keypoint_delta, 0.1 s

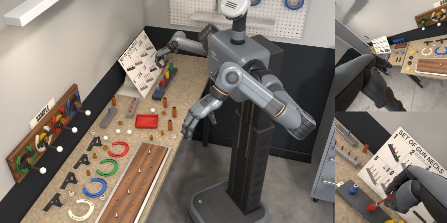R -76 1279 2061, -2 100 -1, -99 -2 15, 8, tips 16 33 124, 24 57 125, 6 58 124, -14 43 56. L 84 887 1016, 0 100 0, 89 0 45, 96, tips 17 13 122, 29 -106 123, 6 -107 125, -18 -107 121. Base. Camera 2318, -2 63 78, 100 3 0

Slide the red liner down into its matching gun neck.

R497495499517500502494501506t500496500i501509499m500506500r500499505 L500500500 B500500500
